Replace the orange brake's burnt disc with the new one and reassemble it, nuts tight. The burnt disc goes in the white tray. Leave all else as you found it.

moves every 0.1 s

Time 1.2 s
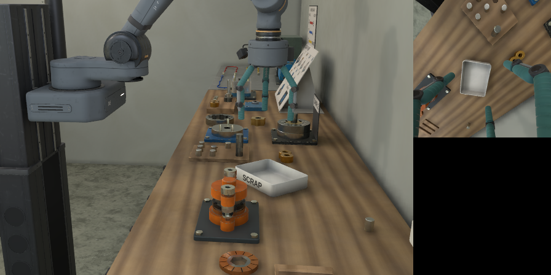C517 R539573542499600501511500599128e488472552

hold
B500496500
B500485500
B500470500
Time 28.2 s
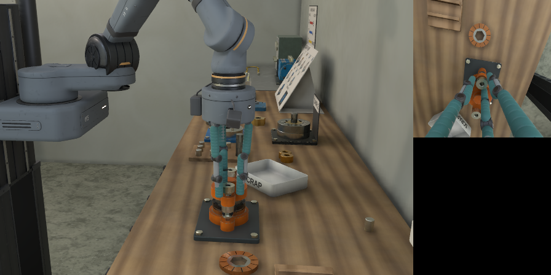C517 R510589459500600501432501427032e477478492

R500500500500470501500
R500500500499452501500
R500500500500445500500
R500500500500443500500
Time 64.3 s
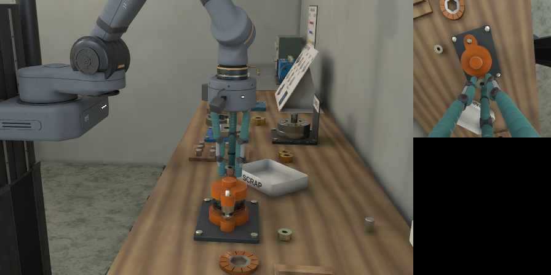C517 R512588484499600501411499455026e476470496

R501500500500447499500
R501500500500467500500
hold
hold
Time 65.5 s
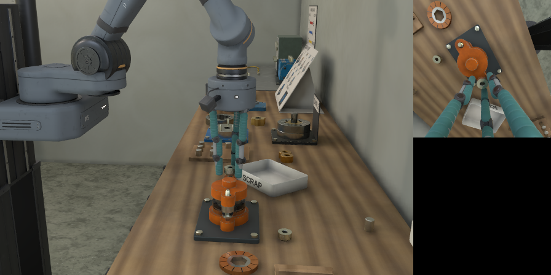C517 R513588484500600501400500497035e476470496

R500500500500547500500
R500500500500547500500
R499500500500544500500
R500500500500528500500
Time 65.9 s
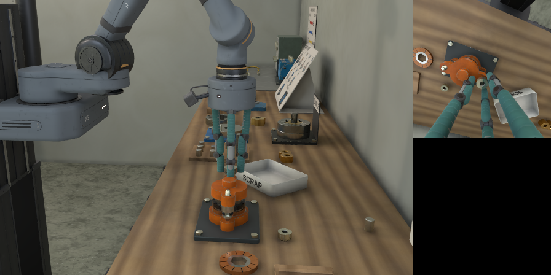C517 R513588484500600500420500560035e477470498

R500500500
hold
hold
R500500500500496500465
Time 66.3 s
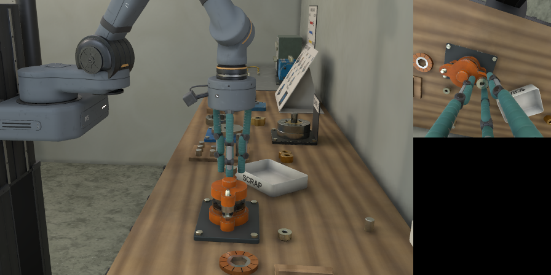C517 R513588484500600500421500562035e477470498

R500500500500489500500
R500500500500474500500
R500499500500460500500
R501498500500454500500
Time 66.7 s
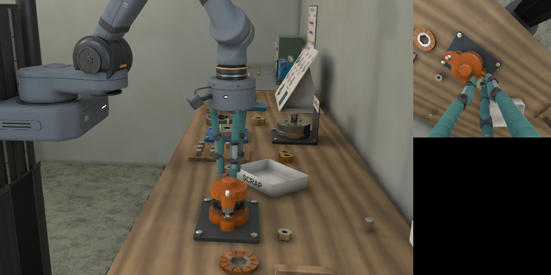C517 R512588484500600501402499520027e476470497

R501497500500453500500
R501497500500452500500
R501496500500452500500
R501496500500452499500
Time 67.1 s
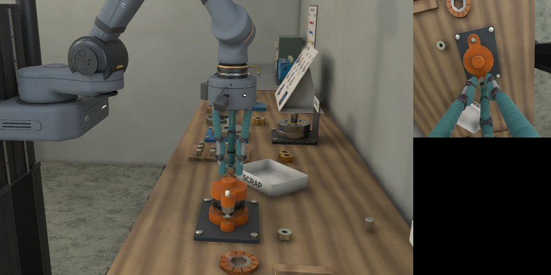C517 R513587484499600500414500450026e476470495

R500498500500456499500
R499499500500473500500
hold
R500500500500499500500
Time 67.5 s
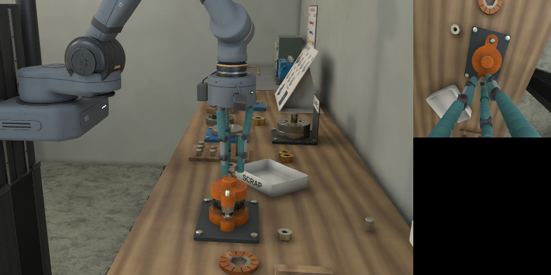C517 R513587484500600500435500424026e474469494

hold
R500499500
R502492500500504500500
R506484500500510500500
R517486499500526501500
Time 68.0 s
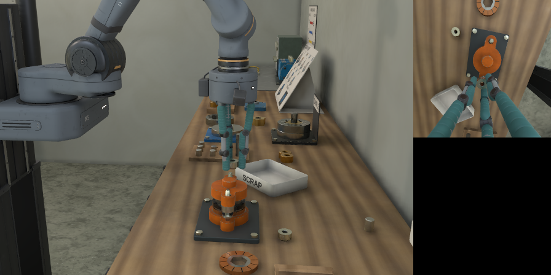C517 R514583484500600500430500429026e473468495

R528493499500542501500
R534502499500550500500
R534509498499552499500
R533517498499551499500
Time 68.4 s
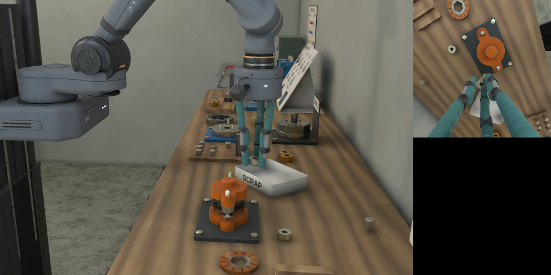C517 R527584483499600500400499493026e483474496

R532526498500550499500
R529538499500544499500
R523546499499534499500
R514543499499520498500
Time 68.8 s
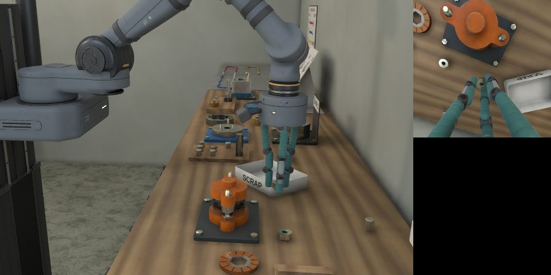C517 R540599483498600501417498555026e497488496

R506535500500509498500
R501523500500503498500
R500514500
R499506500
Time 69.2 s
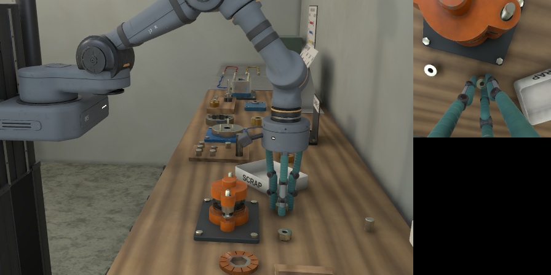C517 R541611482500600500422500562026e501495495

hold
hold
hold
R500500500500500500513
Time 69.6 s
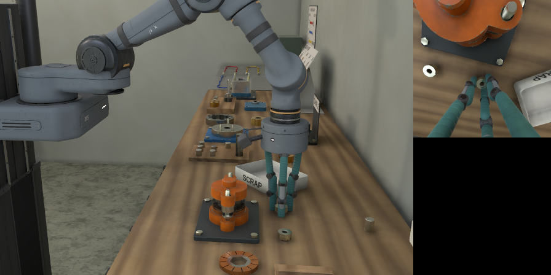C517 R541611483500600500422500562026e501495495

hold
hold
hold
hold
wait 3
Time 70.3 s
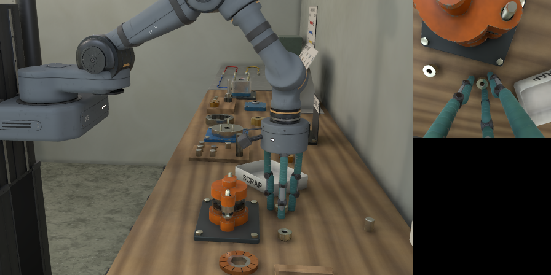C517 R541611483500600500422500562039e501495495

R500487500
R499472499500501500500
R495458498500507500500
R489451496500515501500
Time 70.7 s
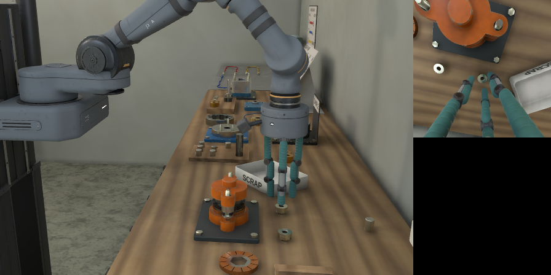C517 R540600482501600500425500566039e497488496

R480452493500529501500
R472458490500543501503
R466470487501550501500e471476504
R464481486501552500504
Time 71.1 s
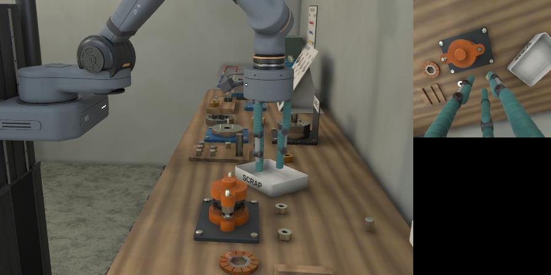C517 R529581478500600500473500596043e484475497

R464491488500553501500
R465499487500552501500
R471507489501543501500
R478512492500532501500
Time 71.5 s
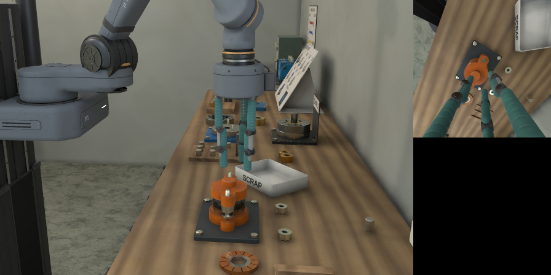C517 R514580473501600501546499589043e475470497

R489509496500517501500
hold
hold
hold
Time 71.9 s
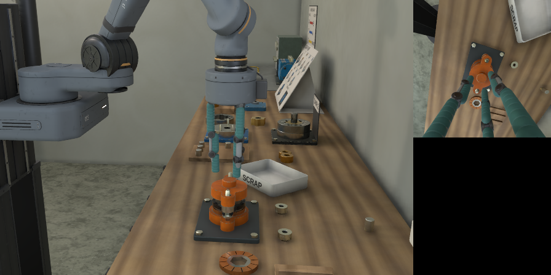C517 R512583472500600501559499581043e475470497

R499508500
R499516499499500500500
R500517499
R500513500
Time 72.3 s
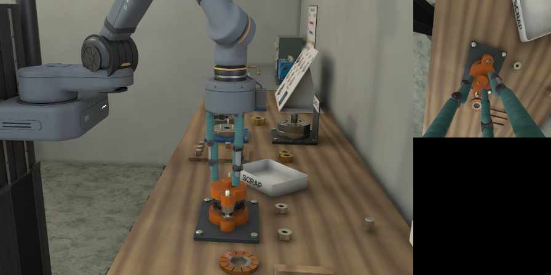C517 R511588471500600500559500581043e477472495

hold
R500501500
R500500500
R500501500500500500460
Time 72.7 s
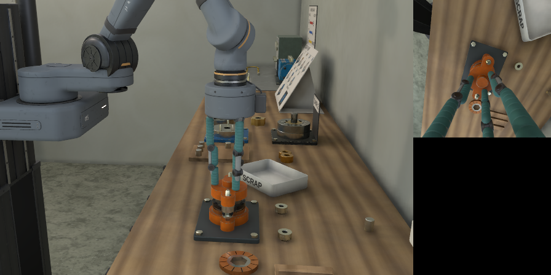C517 R511590471500600500559500581043e478473495

R500500500500500500460
R500500500500500500460
R500500500500500500461
hold
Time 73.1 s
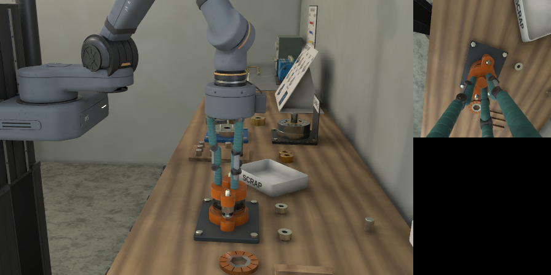C517 R511590472500600500559500581030e478473495

hold
hold
hold
hold
